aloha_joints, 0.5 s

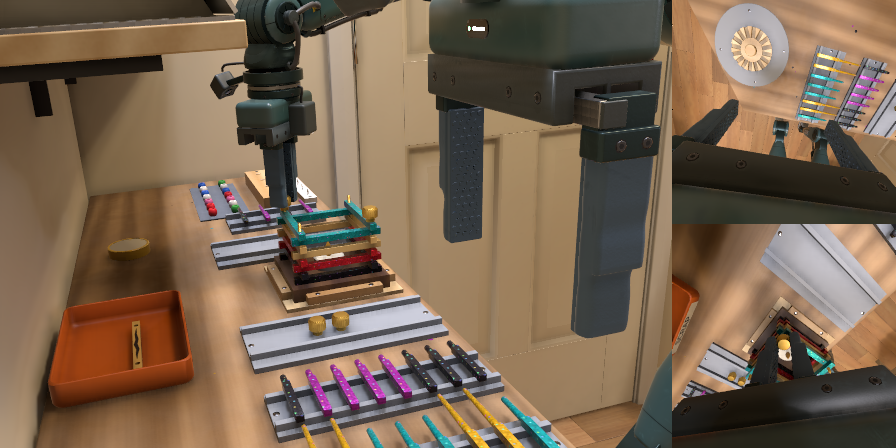R joints 98 44 -109 76 -81 79 68, 550 -304 100, 0 0 -100, -63 -78 0, 17. L joints 111 36 -110 82 -72 86 -138, 532 207 201, 0 0 -100, 0 -100 0, 110. Torso joints 367. Base. Camera 695 470 322, -25 -91 -32, -96 28 -6
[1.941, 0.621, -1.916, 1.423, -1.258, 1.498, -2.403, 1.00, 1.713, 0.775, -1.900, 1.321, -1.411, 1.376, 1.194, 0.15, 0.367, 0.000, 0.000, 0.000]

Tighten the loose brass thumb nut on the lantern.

[1.942, 0.621, -1.916, 1.422, -1.257, 1.499, -2.403, 1.00, 1.752, 0.762, -1.965, 1.319, -1.376, 1.353, 2.401, 0.09, 0.367, 0.000, 0.000, 0.000]
